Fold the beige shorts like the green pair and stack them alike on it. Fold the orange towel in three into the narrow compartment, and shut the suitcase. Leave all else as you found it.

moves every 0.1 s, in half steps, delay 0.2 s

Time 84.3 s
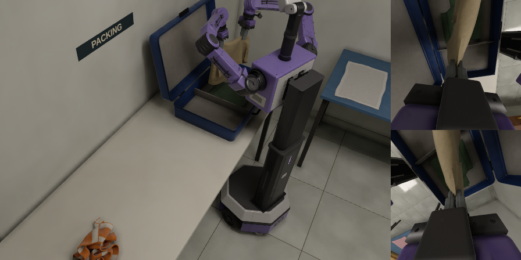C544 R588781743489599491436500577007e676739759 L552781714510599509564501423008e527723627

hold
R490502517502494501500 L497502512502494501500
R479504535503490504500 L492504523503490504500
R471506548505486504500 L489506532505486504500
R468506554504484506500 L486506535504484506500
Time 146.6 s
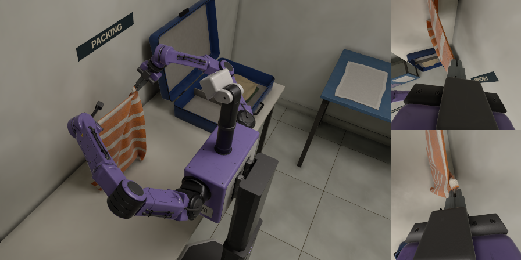C544 R449754574443582492424451542005e548749609 L415754513496568573423451542002e464721403

R563544465493500486500 L561544464493500488500e492556450
R564544466493500486500 L563544465493500488500e492560452
R564544466493500488500 L563544465493502488500e490564456
R564544466493500488500 L563544465493500488500e490568460
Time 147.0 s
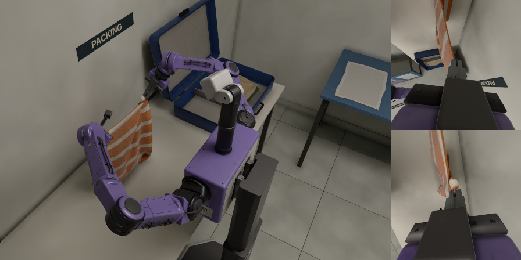C544 R461763568449585489421459544005e556751611 L426763506502571570420459544002e462732392

R561546469492500485500 L557546467491500487500e492564465
R556548471492500483500 L554548470492500485500e495556473
R552550474491500482500 L548548472490500484500e499544478
R549552475491500482500 L548548472490502484500e500542480
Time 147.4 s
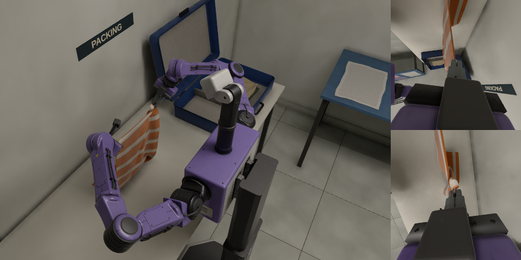C544 R471770562455588485418466546005e561754612 L437770501507574567417466545002e461743385

R552550474491500482500 L548548472490500484500e502542481
R552550474492498483500 L550548473490500484500e502544481
R552548474492498483500 L550548473490500484500
R550548473492500483500 L550548473492502485500
